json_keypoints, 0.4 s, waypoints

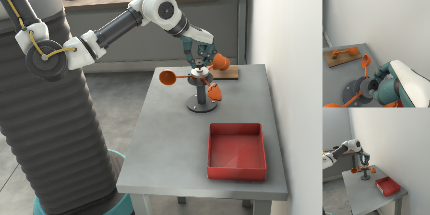R 471 -400 156, 0 0 -100, 100 -1 0, 19, tips 14 30 125, 24 64 126, 6 62 125, -10 42 56, -22 42 51. Base. Camera 112 -1187 635, 22 78 -59, 93 -35 -13
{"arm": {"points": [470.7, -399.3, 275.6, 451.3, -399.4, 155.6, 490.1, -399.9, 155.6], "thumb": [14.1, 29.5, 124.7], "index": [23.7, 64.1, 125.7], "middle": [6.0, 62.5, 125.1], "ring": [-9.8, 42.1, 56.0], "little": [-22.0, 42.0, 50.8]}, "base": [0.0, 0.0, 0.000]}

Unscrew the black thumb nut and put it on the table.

{"arm": {"points": [459.1, -411.1, 283.9, 447.0, -412.0, 163.9, 471.3, -410.7, 163.9], "thumb": [16.1, 43.6, 120.6], "index": [22.2, 54.9, 123.0], "middle": [5.9, 57.5, 123.2], "ring": [-9.9, 42.3, 55.9], "little": [-21.3, 41.2, 51.5]}, "base": [0.0, -0.1, 0.000]}
